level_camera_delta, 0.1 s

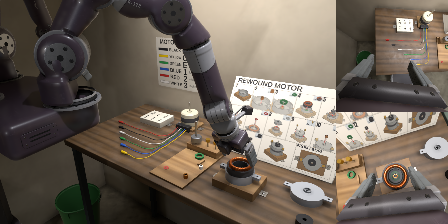R 200 464 756, 37 86 36, 69 0 -72, 90. L -374 278 1150, 39 87 31, 64 -1 -77, 94. Base. Camera 571, -2 37 93, 100 5 0

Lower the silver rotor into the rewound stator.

R480478536500489500500 L500500500500500500500 B500500500
